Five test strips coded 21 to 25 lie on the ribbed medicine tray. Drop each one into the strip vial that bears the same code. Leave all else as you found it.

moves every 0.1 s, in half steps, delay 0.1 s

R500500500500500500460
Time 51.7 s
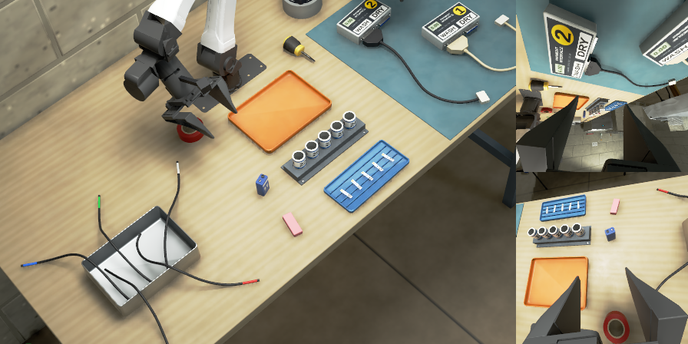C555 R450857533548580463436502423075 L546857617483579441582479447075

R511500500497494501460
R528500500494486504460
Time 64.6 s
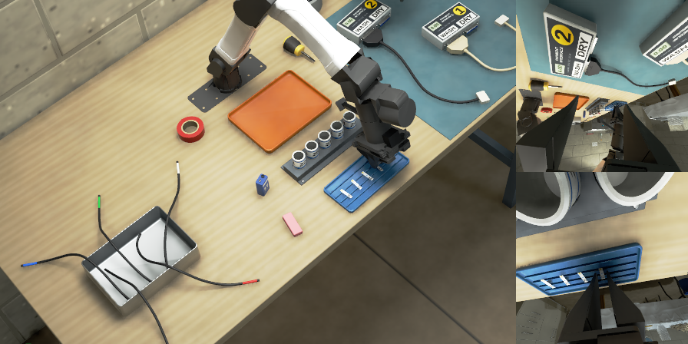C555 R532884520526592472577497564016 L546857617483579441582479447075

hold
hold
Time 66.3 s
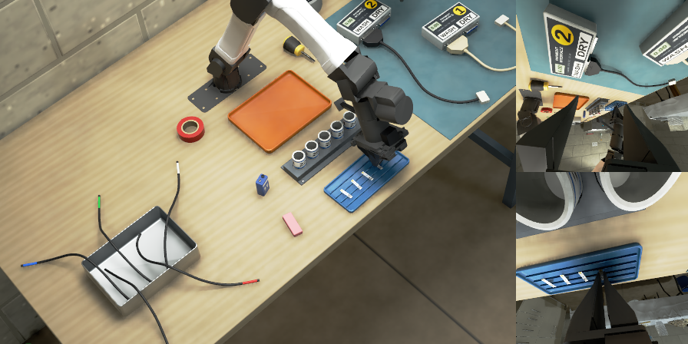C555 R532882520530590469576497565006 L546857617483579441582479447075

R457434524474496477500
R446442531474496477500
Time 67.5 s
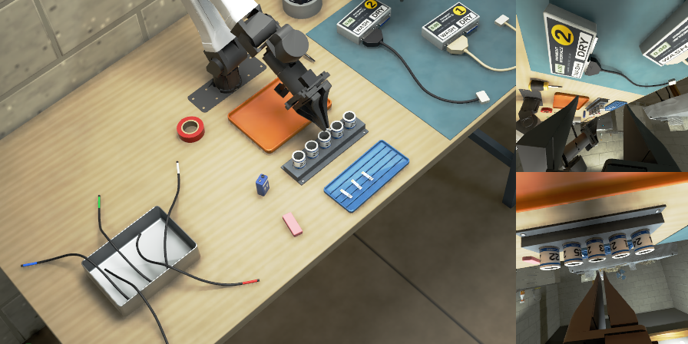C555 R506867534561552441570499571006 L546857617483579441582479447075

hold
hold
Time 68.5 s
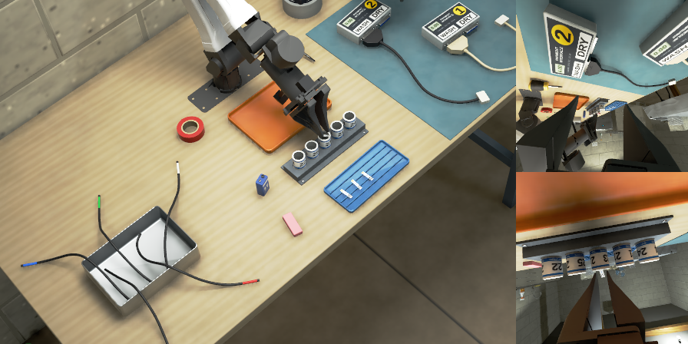C555 R505871534562550440570499571016 L546857617483579441582479447075

R500500500500500500500
hold
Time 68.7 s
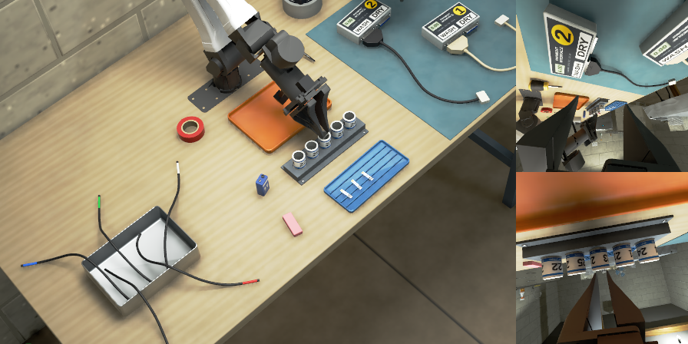C555 R505871534562550440570499571016 L546857617483579441582479447075

hold
hold
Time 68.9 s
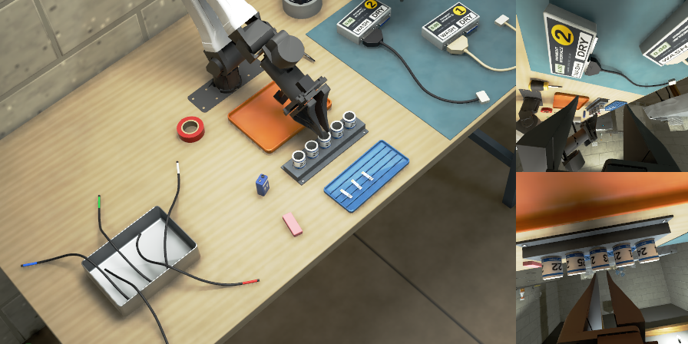C555 R505870534562550440570499571016 L546857617483579441582479447075

hold
hold
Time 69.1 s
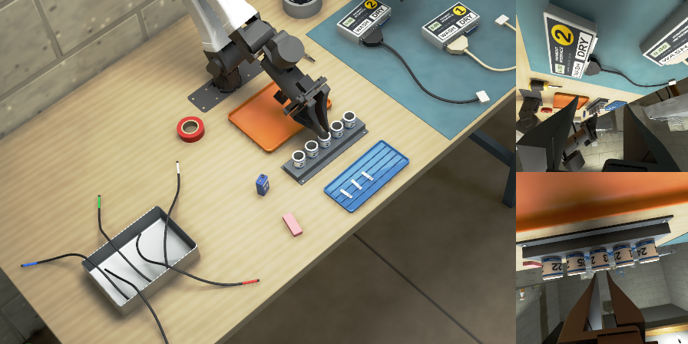C555 R505870534562550440570499571016 L546857617483579441582479447075

hold
R509488493508500507500
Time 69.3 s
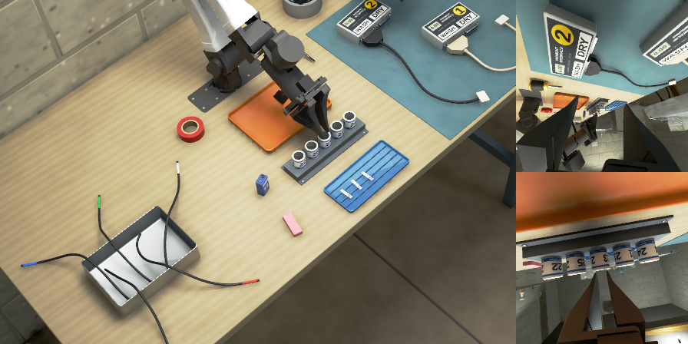C555 R505870534562550440570499571016 L546857617483579441582479447075

R520478482516500515500
R538478463522502521500
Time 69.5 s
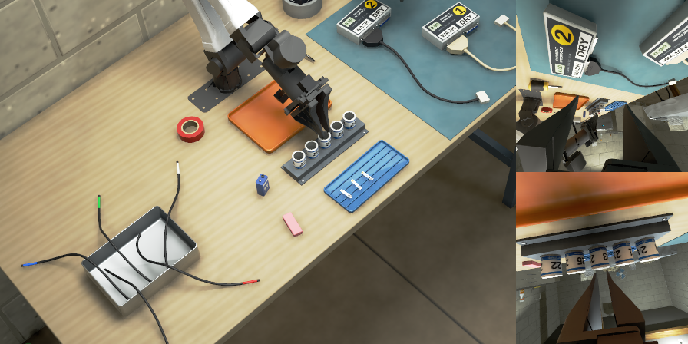C555 R506869533561553441570499571016 L546857617483579441582479447075

R554492448527502525500
R563514434532502529500
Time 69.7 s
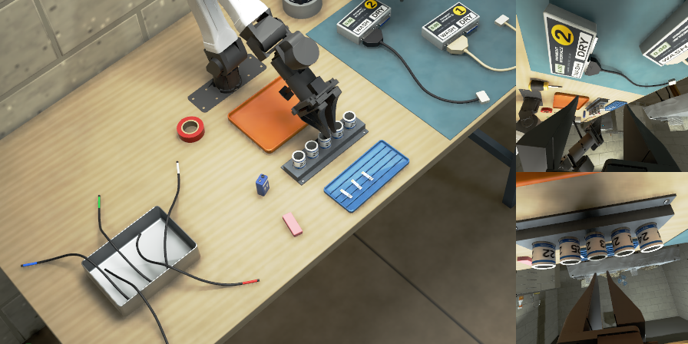C555 R510867529557561445571499571016 L546857617483579441582479447075

R567532431534502530500
R558548443534502530500
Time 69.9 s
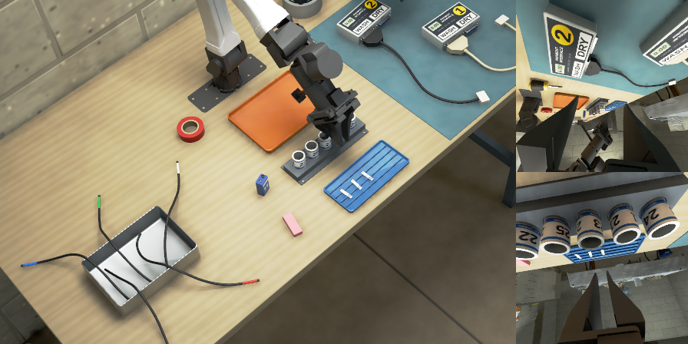C555 R517868522550571451571498570016 L546857617483579441582479447075

R547554456532502529500
R531554473530502528500
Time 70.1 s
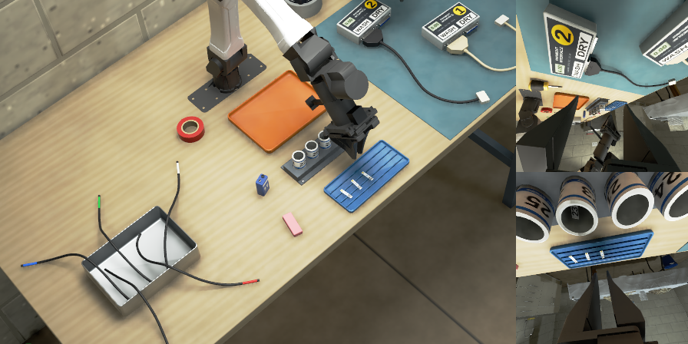C555 R522872516543580458572498570016 L546857617483579441582479447075

R520548486527502525500
R508536495521502519500
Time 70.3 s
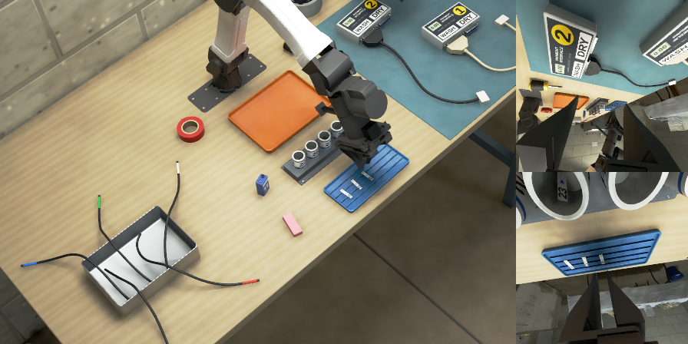C555 R525877514536587466572498569016 L546857617483579441582479447075

R504524500515502512500
R501516503510502508500
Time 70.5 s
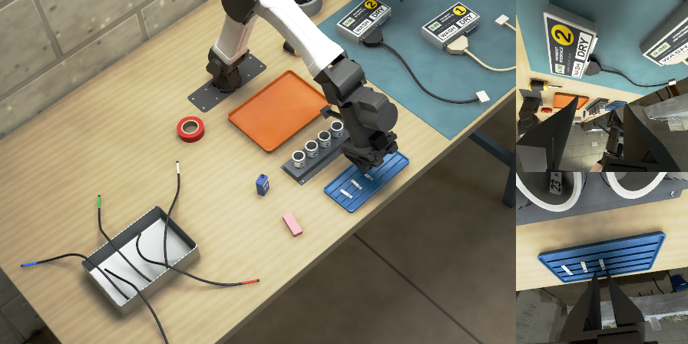C555 R526880513531591471573498569016 L546857617483579441582479447075

hold
R501504503
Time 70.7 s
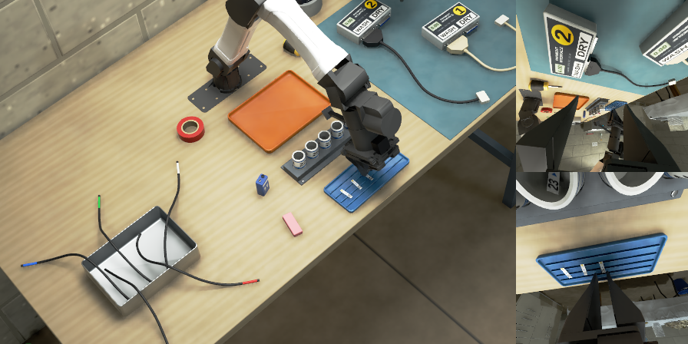C555 R526882513529592473573498568016 L546857617483579441582479447075

hold
hold
hold
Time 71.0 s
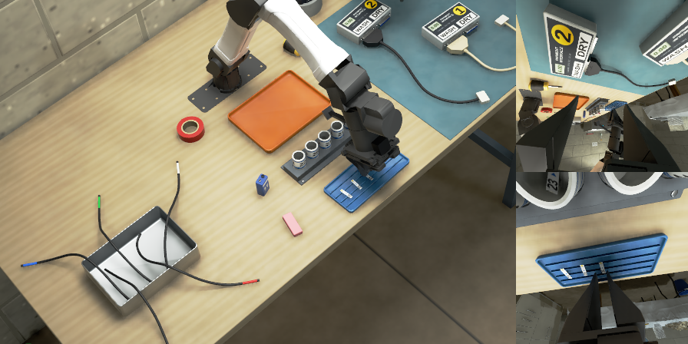C555 R526882513528592473573498568016 L546857617483579441582479447075

R499510502
R500518504
R500520504
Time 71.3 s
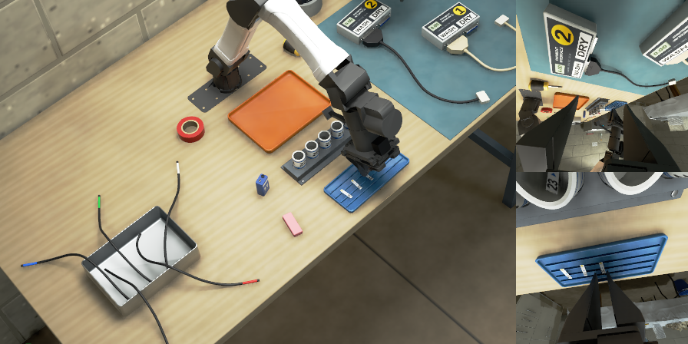C555 R526882513528592473573498568016 L546857617483579441582479447075

R501516503
R502512501
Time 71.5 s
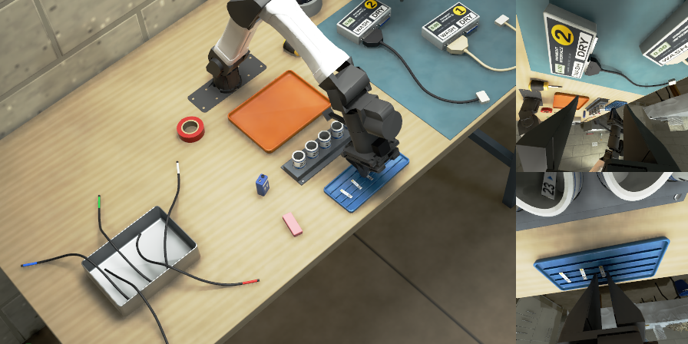C555 R526884514528592473573497568016 L546857617483579441582479447075

R502506501
hold
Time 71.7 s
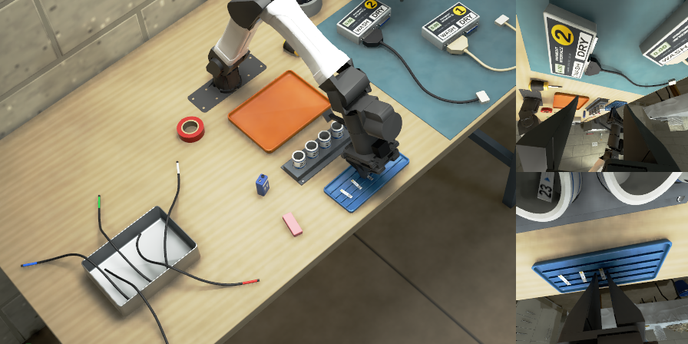C555 R526885514528592473573497568016 L546857617483579441582479447075

hold
R502502501500500500491
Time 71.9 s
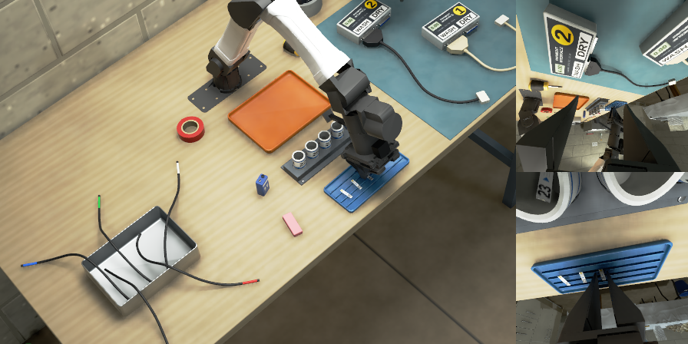C555 R526885514528592473573497568016 L546857617483579441582479447075

hold
hold
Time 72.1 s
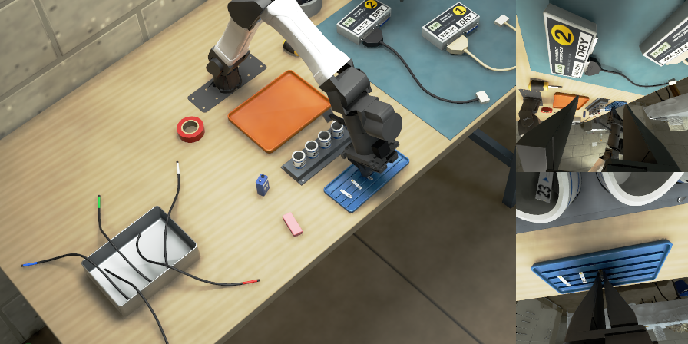C555 R526885514528592474573497568006 L546857617483579441582479447075

hold
R500502500500502500497
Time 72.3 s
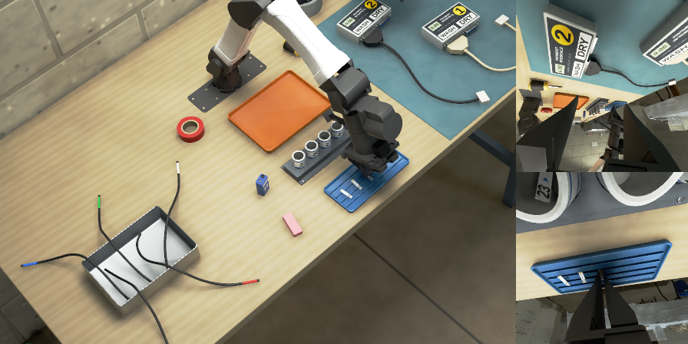C555 R526885514528592474573497568006 L546857617483579441582479447075

hold
hold
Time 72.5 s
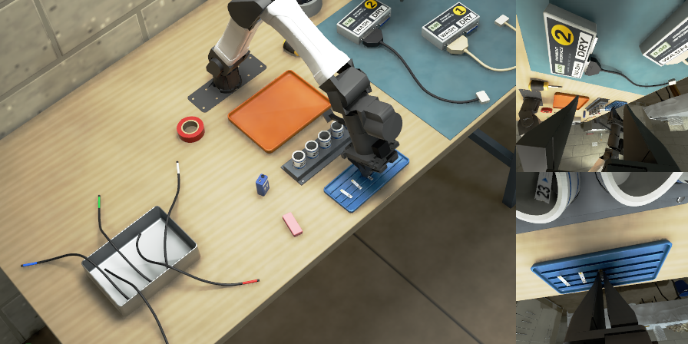C555 R526885514528592473573497568006 L546857617483579441582479447075

R497484501492500493507
R494466504483502487500
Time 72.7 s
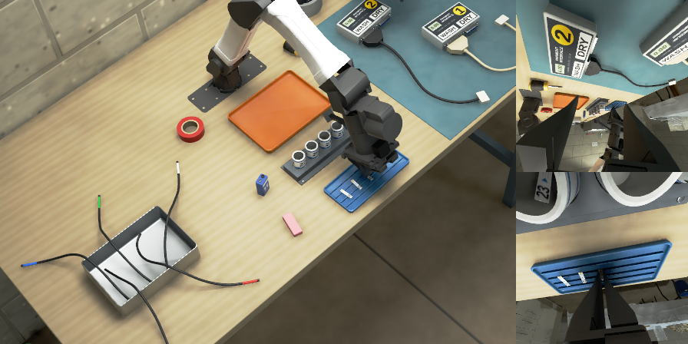C555 R526885514528592473573497568006 L546857617483579441582479447075

R484442509479502481500
R471430515477504481500
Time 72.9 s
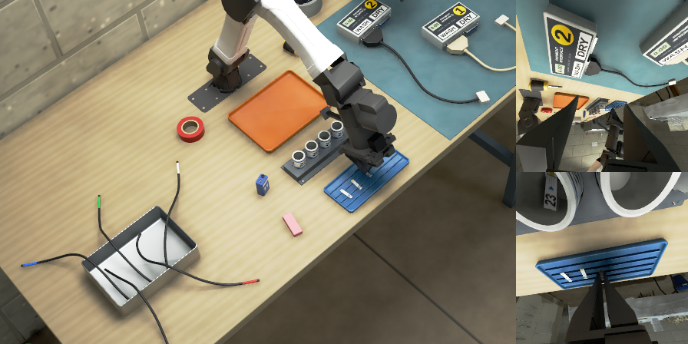C555 R525881515532589468573498568006 L546857617483579441582479447075

R457432524476502478500
R442442529474504477500
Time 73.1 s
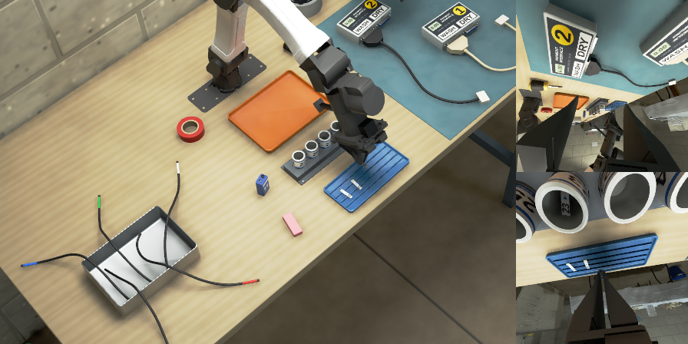C555 R522874516538584461574498568006 L546857617483579441582479447075

R432452534474504479500
R427460534474502479500
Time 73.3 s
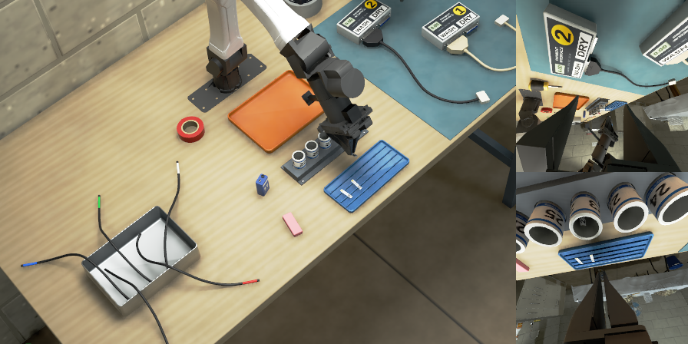C555 R517869519543578454574498567006 L546857617483579441582479447075

R424474536475502480500
R429486535475502480500
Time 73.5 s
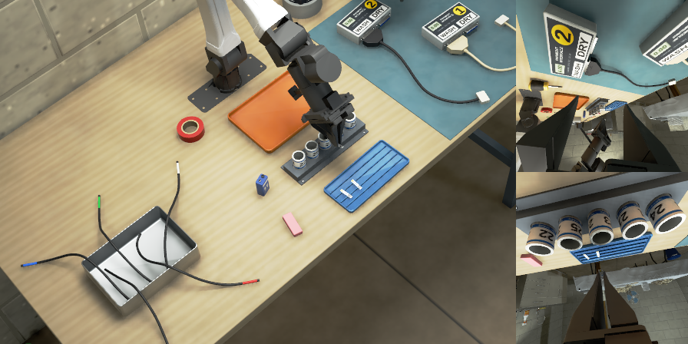C555 R510865523548571448575498566006 L546857617483579441582479447075

R442502529476502478500
R459512519475502480500
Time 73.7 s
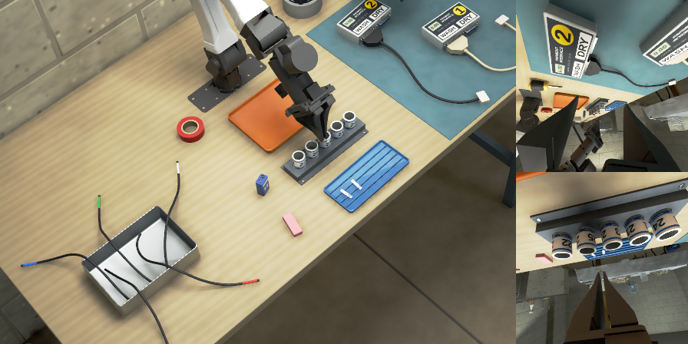C555 R503865526551564442575499566006 L546857617483579441582479447075

R475516510479502483500
R486512503485500488500
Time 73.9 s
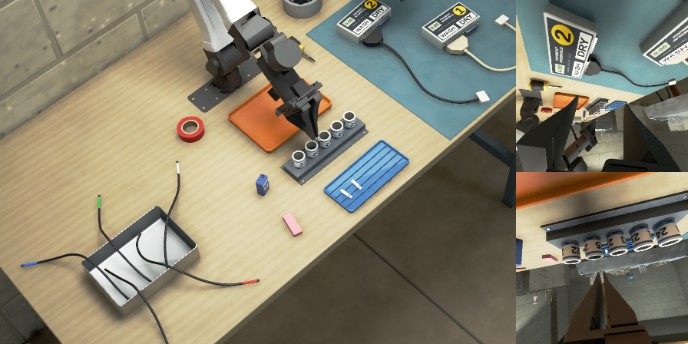C555 R499866528554556438576499565006 L546857617483579441582479447075

R496508499490500492500
R499504497
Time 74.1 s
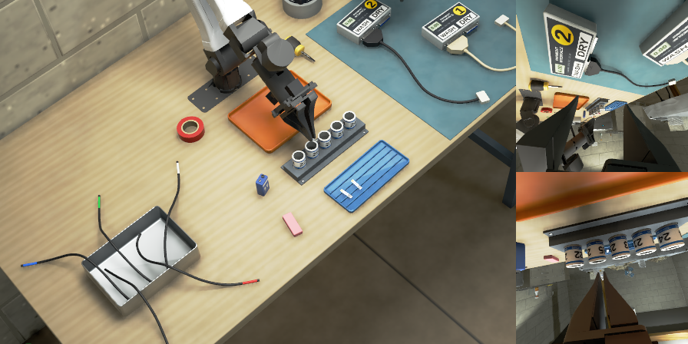C555 R498867528556552435576499565006 L546857617483579441582479447075

hold
hold
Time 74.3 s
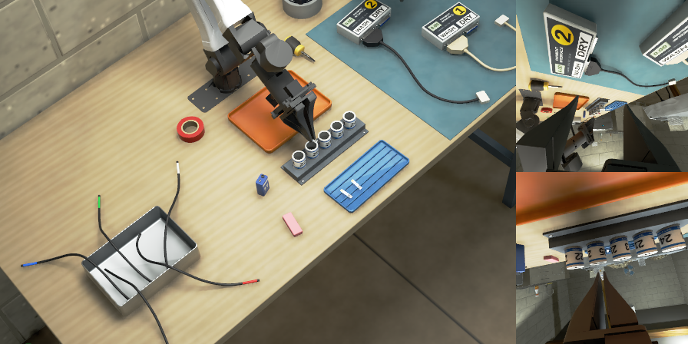C555 R498868528556550434576499565006 L546857617483579441582479447075

hold
R501506498
R499512497
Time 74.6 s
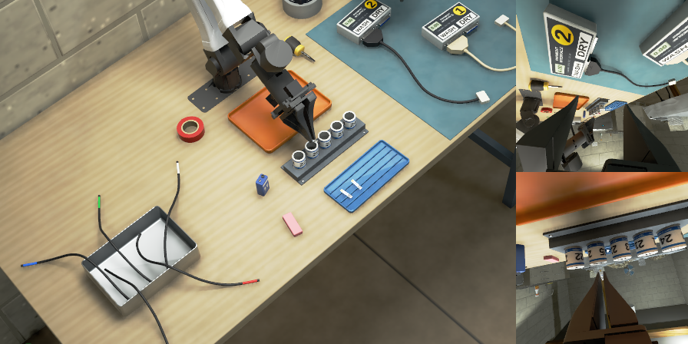C555 R498868528556550434576499565006 L546857617483579441582479447075

R500514496
R500512496498498499510
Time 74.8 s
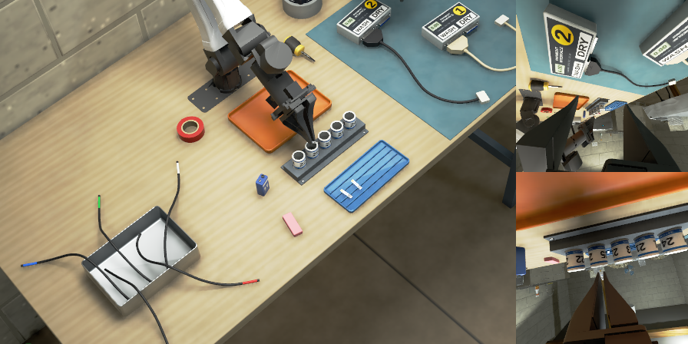C555 R498869528556550434576499565006 L546857617483579441582479447075

hold
hold
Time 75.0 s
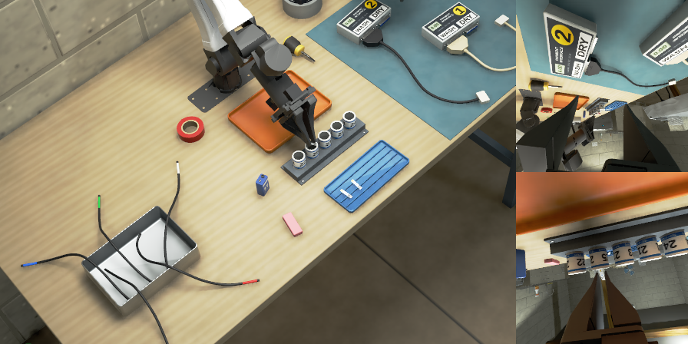C555 R498870527557550434576499565016 L546857617483579441582479447075

hold
hold
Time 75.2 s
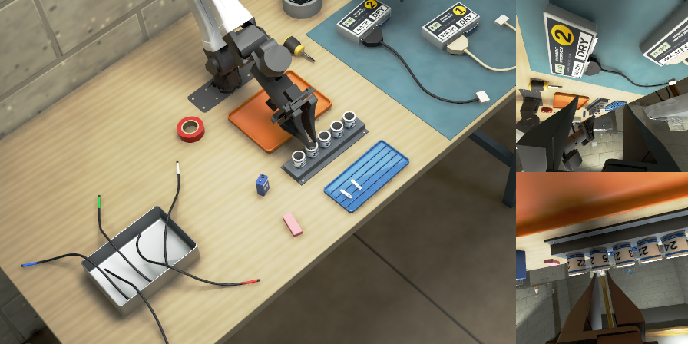C555 R498871527557550434576499565016 L546857617483579441582479447075

hold
hold
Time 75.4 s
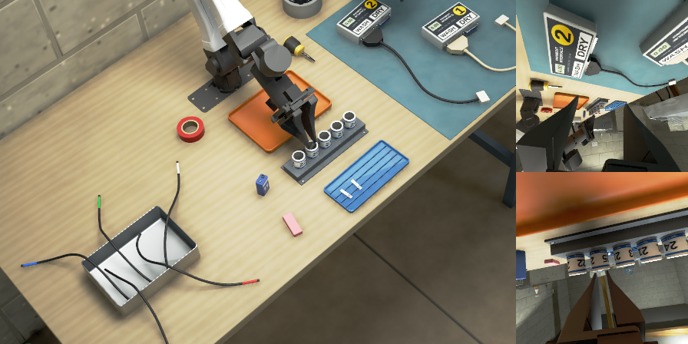C555 R498871527557550434576499565016 L546857617483579441582479447075

hold
hold
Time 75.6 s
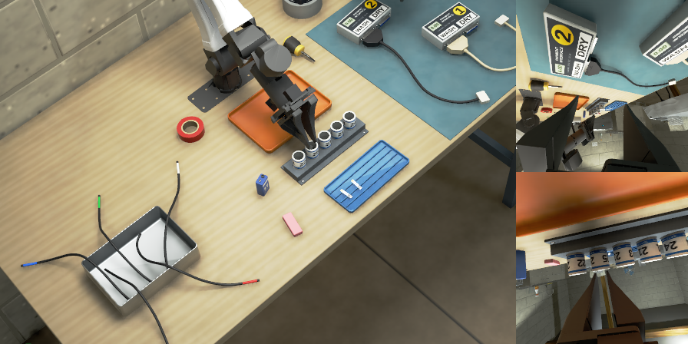C555 R498871527557550434576499565016 L546857617483579441582479447075

hold
R512488492508500507500
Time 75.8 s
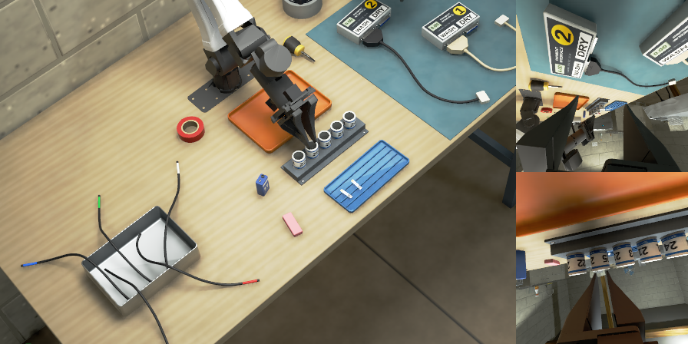C555 R498871527557550434576499565016 L546857617483579441582479447075

R524478481517500513500
R542478462525500520500
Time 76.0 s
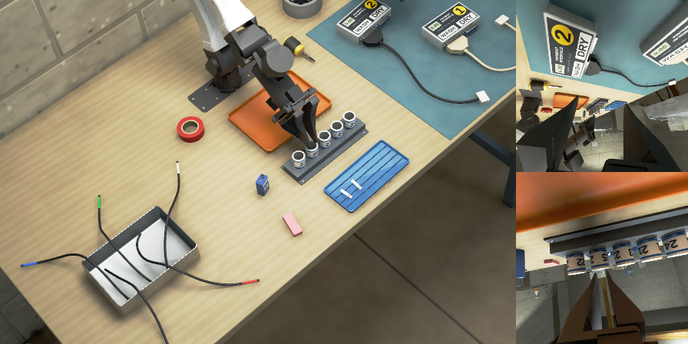C555 R499869527555553436576499565016 L546857617483579441582479447075

R559494452529500524500
R570514445533500525500
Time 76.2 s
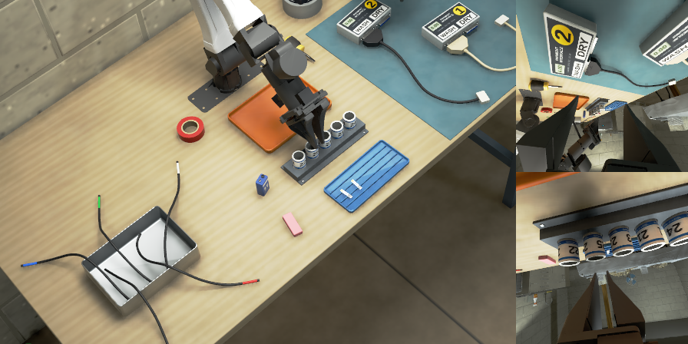C555 R504867522552561441576499565016 L546857617483579441582479447075

R573532444534502528500
R566548446534502528500
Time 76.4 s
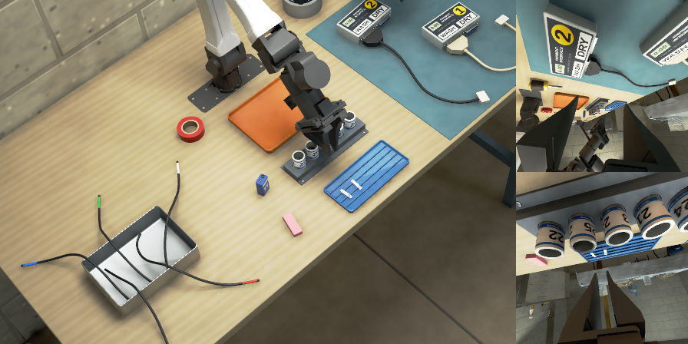C555 R511869517547571447576498565016 L546857617483579441582479447075

R553556456534502528500
R535556470533500525500
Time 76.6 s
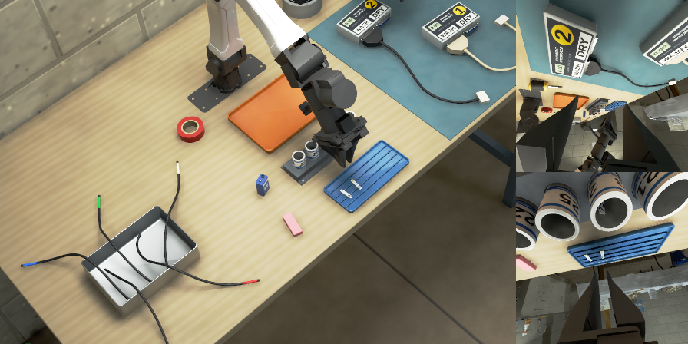C555 R517873512540580455577498564016 L546857617483579441582479447075

R517550483529500524500
R508536495523500519500
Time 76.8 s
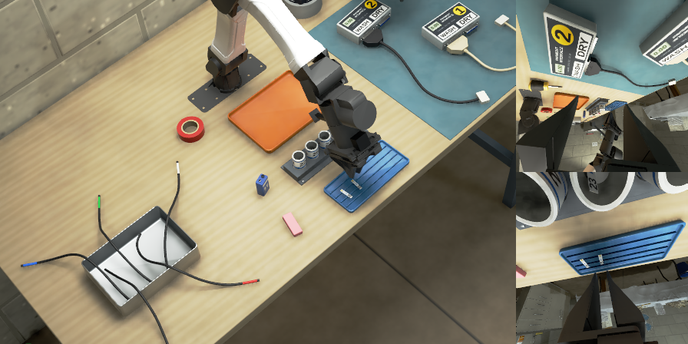C555 R520878509533587463577498564016 L546857617483579441582479447075

R504524501515500512500
R501514503508502507500
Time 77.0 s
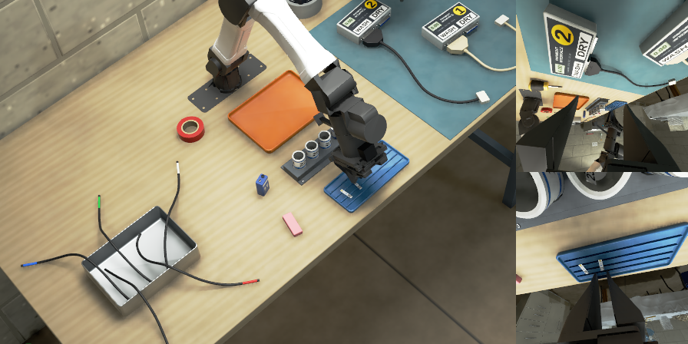C555 R521881508528591469577498564016 L546857617483579441582479447075

R499508502505502504500
hold
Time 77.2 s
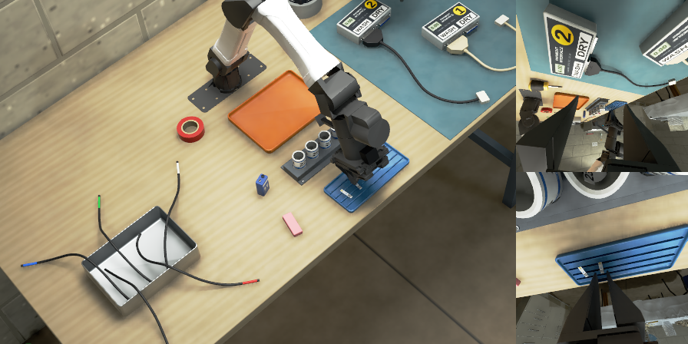C555 R521882508527592471577498564016 L546857617483579441582479447075

hold
R499512502
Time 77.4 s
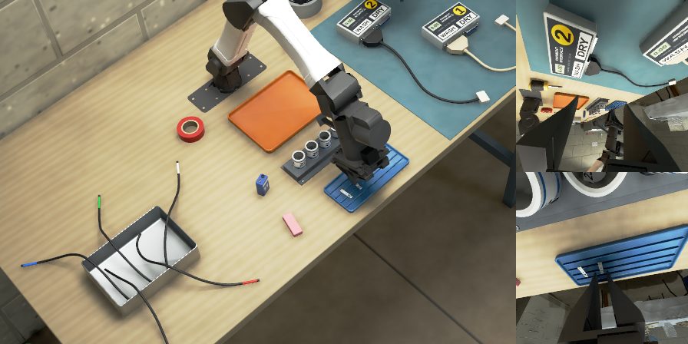C555 R521882508526592471577498564016 L546857617483579441582479447075

R499520504
R499522502
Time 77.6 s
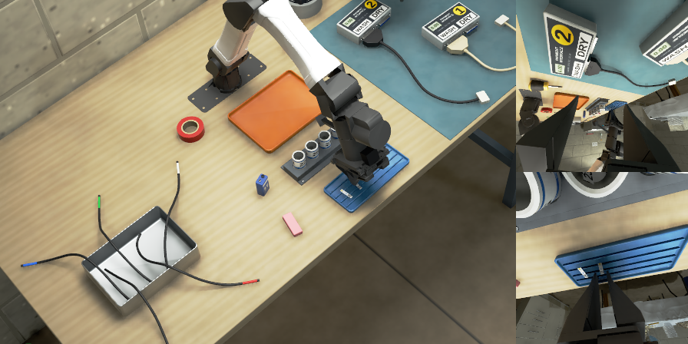C555 R521883508526592471577498564016 L546857617483579441582479447075

R500516500
R502510501
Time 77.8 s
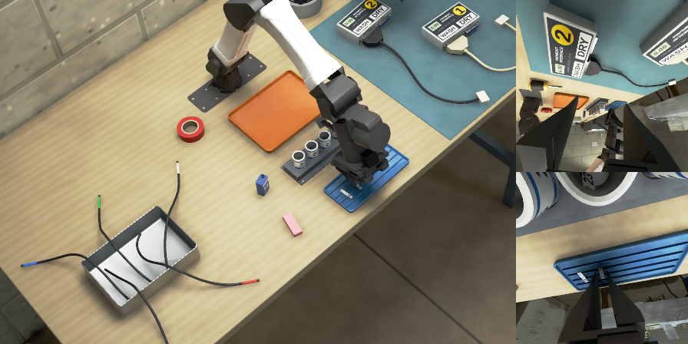C555 R520885509526592472577498564016 L546857617483579441582479447075

hold
hold
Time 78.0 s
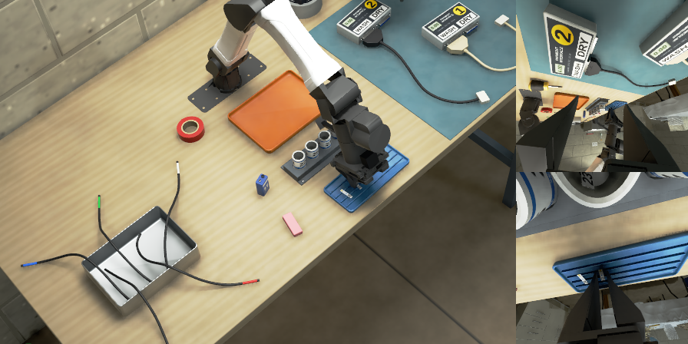C555 R520885509526592472577498564016 L546857617483579441582479447075

R500504500500500500491
hold
hold
